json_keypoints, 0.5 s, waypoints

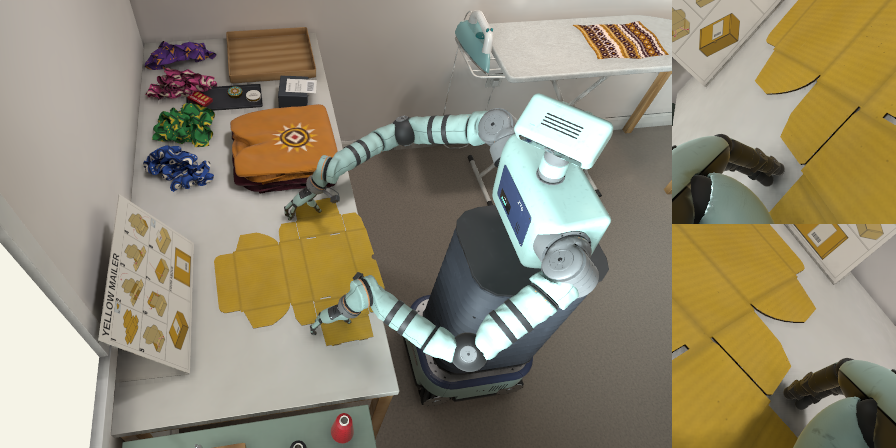R 634 -263 16, -9 -1 -100, 99 6 -9, 81, tips 13 -10 103, 18 89 104, 3 91 105. L 609 140 16, -9 0 -100, -99 -6 9, 81, tips 13 10 103, 18 -89 104, 3 -91 105. Base. Camera 754 755 1368, -13 -57 -81, -99 16 4
{"right": {"points": [645.1, -262.0, 135.5, 583.8, -265.6, 20.9, 683.7, -259.6, 11.3], "thumb": [12.7, -10.4, 103.3], "index": [17.8, 89.1, 104.2], "middle": [2.8, 91.4, 104.6]}, "left": {"points": [619.4, 140.0, 135.4, 558.5, 136.9, 20.4, 658.5, 143.3, 11.4], "thumb": [12.7, 10.4, 103.3], "index": [17.8, -89.1, 104.3], "middle": [3.1, -90.6, 104.7]}, "base": [0.0, 0.0, 0.000]}

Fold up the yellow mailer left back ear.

{"right": {"points": [617.1, -247.0, 136.6, 554.9, -250.1, 22.4, 654.9, -244.9, 12.1], "thumb": [12.6, -10.3, 103.3], "index": [17.8, 89.0, 104.3], "middle": [3.8, 88.4, 105.6]}, "left": {"points": [594.5, 138.6, 137.0, 532.7, 135.9, 22.6, 632.6, 141.3, 12.6], "thumb": [12.7, 10.3, 103.3], "index": [17.8, -89.0, 104.3], "middle": [3.4, -89.5, 105.3]}, "base": [0.1, 0.0, 0.000]}
